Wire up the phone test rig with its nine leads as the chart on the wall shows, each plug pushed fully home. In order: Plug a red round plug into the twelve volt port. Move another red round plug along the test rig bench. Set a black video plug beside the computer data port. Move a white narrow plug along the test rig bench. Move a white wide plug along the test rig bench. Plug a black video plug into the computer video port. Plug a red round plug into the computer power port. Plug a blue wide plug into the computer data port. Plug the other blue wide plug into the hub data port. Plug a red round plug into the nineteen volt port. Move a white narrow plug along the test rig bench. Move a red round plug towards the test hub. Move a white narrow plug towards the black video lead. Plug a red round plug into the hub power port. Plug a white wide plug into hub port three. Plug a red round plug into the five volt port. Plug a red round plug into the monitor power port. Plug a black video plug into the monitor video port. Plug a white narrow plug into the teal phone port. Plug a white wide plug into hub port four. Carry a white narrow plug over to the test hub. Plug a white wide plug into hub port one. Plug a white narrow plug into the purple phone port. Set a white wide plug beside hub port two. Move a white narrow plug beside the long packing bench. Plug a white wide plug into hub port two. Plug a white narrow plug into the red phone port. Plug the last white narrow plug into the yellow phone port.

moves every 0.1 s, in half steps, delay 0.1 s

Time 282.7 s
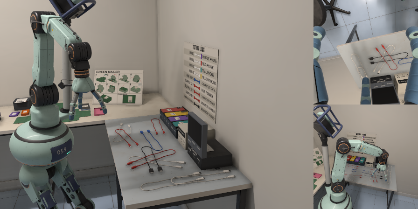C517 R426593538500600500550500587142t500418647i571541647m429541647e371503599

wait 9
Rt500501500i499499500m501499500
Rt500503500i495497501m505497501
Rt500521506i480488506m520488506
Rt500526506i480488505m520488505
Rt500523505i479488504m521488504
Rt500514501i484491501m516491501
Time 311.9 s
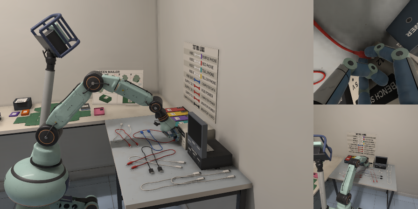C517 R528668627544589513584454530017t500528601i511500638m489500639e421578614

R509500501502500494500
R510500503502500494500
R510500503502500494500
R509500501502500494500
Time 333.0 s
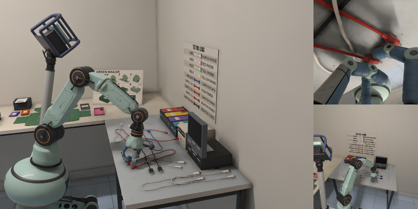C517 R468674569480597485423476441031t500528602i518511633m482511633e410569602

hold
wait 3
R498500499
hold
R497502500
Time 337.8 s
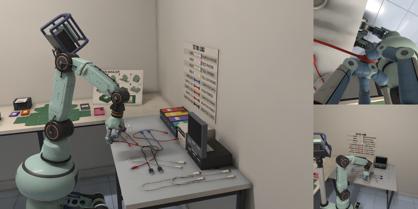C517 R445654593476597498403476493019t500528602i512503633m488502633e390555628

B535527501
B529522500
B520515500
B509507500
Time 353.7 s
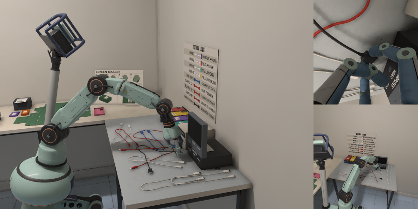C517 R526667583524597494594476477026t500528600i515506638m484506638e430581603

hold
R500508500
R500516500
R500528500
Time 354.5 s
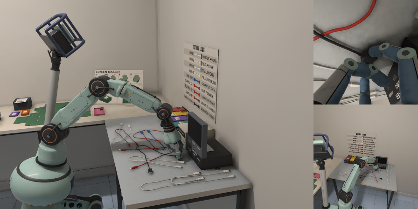C517 R526673583524597494594475477026t500528600i516506637m484506637e432582603

Rm507498497
Rt500500501i493500498
Rt500500502
Ri494500499
R500502500500500500500t500500502
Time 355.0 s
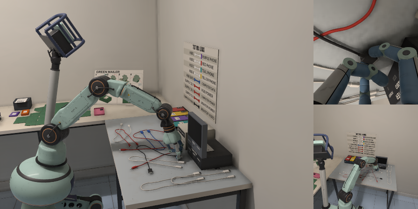C517 R526673583524597494594475477026t500528601i515506636m483506637e432582603

Rt500500501m506499499
R503502500t500500498
Rm506499498
hold
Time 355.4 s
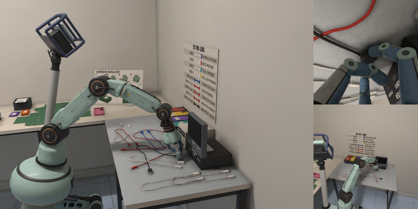C517 R526673583524597494594475477026t500528600i515505637m483506637e432582603

hold
Ri506504498m494504498
Rt500500501i508507502m491508503
R500502500i510509503m489510504
Rt500500502i513510505m488511505
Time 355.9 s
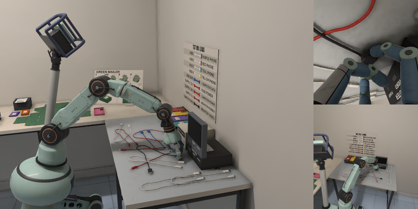C517 R526673583524597494594475477034t500528600i520510637m479510637e432582603

Rt500500502i514509504m487510504
Ri513507504m488506504
Ri509502503m493499503
Ri502496502m500491502
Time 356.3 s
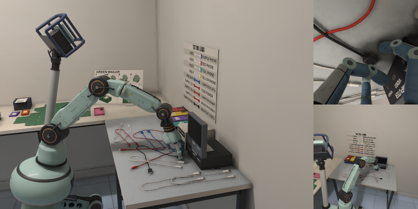C517 R526673583525597494594475477054t500528602i533519642m467520642e431582603

Ri497493501m502491502
hold
hold
Ri500498501
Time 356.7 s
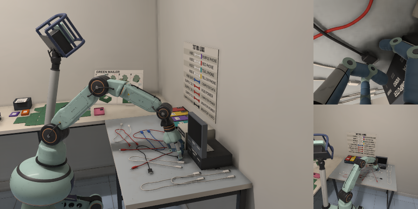C517 R527672583525597493594474477051t500528603i532514643m468517644e431582603

R497508500m501496500
R497492500i501500500m500499500
R498474496502500504500t500499500i501501501m499501501
R498450479503500507500t500491509i501502500m499503500
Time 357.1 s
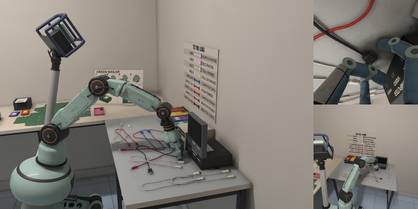C517 R526669582524597494594475477050t500528602i532514643m468516644e431581603

R497442456503502512500t500471522i499502496m500502496
R496458430506502519500t500464524i497501493m502500493
R492480415507500525500t500466519i495500490m504499490
R491494410507500525500t500477510i494499493m505498492
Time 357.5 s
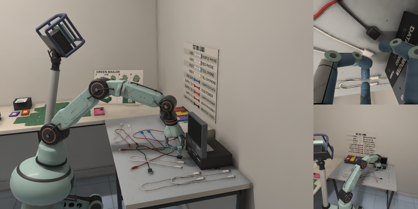C517 R524660569511599498596489476033t500492628i529515637m471516637e435588595

R492498415505502521500t500487504i494498496m506497495
R492500433504502515500t500493501i493497498m507496498
R495502455501500508500i494496499m507496499
R496500478499500504500m505497500
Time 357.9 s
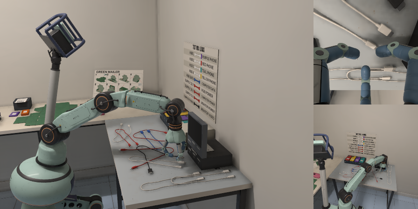C517 R522660555500600501597500475031t500479632i521512632m478512632e441600585

hold
hold
R501502498
hold
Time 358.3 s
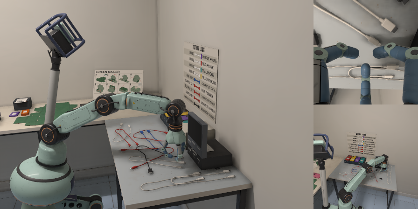C517 R522660554499600501597501475028t500478632i519511632m481511633e442601584

hold
Rt500508502
Rt500511505
Rt500517497
Rt500521488
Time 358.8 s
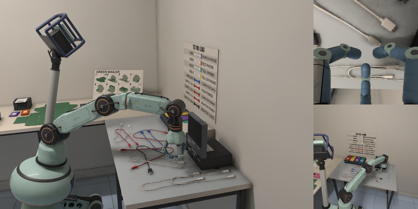C517 R522660554499600500597501475022t500487636i519511632m481511633e442601584

Rt500521486
Rt500519484
Rt500517483
Rt500515483
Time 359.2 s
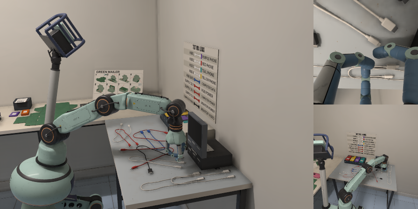C517 R522660554499600500597501475022t500513618i519511632m481511633e442601584

Rt500512486
hold
hold
R502508504500506500500t500501499
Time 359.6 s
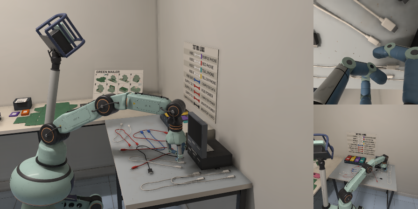C517 R522660554499600500597501475032t500527601i519511632m481511633e442601584

R503518510500514500500t500501500
R505530513500528500500t500501501
R506536516498538499500
R504542515498538499500t500500501
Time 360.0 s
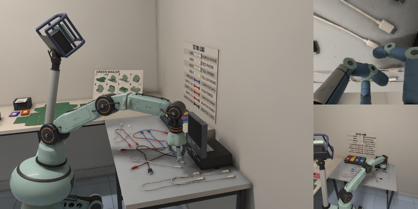C517 R523665556499600500592501460033t500529602i519511632m481511633e442601586

R502542511501532498500
R502534504501518498500
R500524500
R500516500
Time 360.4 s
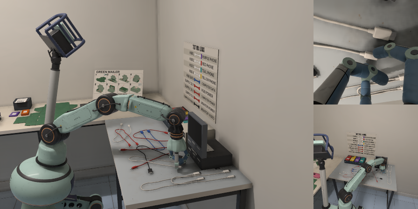C517 R524673558500600500583500444033t500529602i519511632m481511633e443601587

R500510500
hold
hold
hold
R499502502
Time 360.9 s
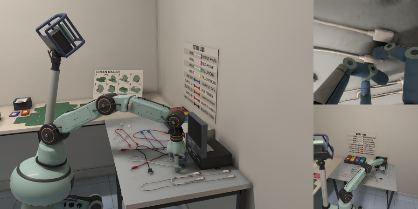C517 R524674558500600500583500444032t500529602i519511632m481511632e443601587

R499500502
hold
hold
hold
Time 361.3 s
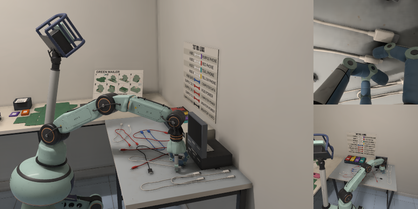C517 R524674558500600500583500444032t500528602i519511632m481511632e443601587

Ri492496502m507496502
hold
Ri490495498m508496502
Ri489494495m509495499
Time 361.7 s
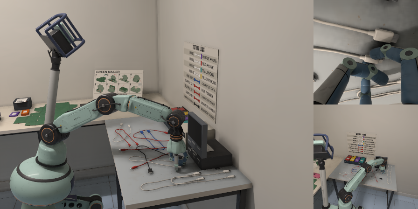C517 R524674558500600500583500444023t500528602i513507634m487507634e442601587

Ri488494492m512493492
hold
Rt500500499i487498493m511497493
hold
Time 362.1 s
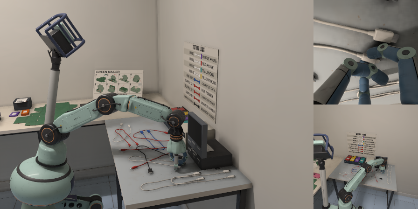C517 R524674558500600500583500444021t500528602i513503633m487503633e443601587

Ri488500494m511500494
Rt500500501
hold
R500502500
R500498500
R502482501
